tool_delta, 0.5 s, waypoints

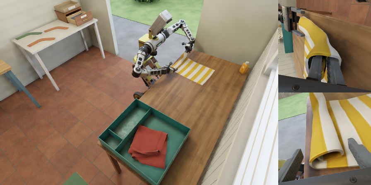R 319 1150 1396, 61 37 70, 75 0 -66, 88. L 482 1133 1594, -50 46 -73, 38 88 29, 11. Base. Camera 1180, -4 74 67, 100 5 0

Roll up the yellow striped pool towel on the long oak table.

R504500530500501500500 L500500500500500500499 B500500500
